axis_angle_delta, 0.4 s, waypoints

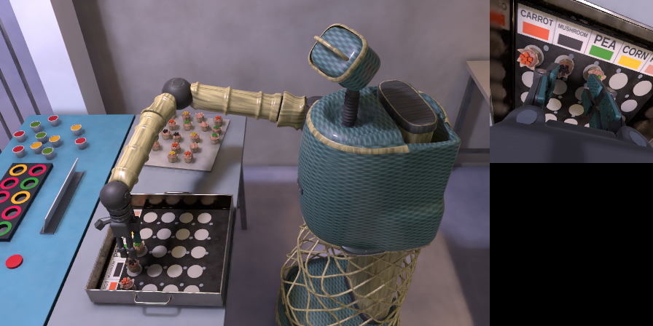R 789 70 103, 1 1 -100, -24 -97 -1, 52. Base. Camera 530 1080 1261, -10 -75 -65, -98 18 -5

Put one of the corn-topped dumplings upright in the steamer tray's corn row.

position: -5.7 -13.9 1.2; rotation: -0.04 0.04 -1.00 8.1; gripper: 5.6
base: 0.0 0.0 0.0
